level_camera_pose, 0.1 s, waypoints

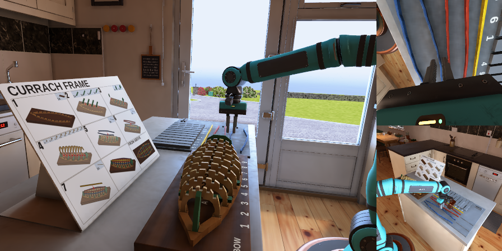R 191 265 1051, 0 100 -1, -99 0 14, 15. Camera 309, 1 23 97, 100 -3 0
R548566513500600499401500514015

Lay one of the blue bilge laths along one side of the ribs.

R548568513
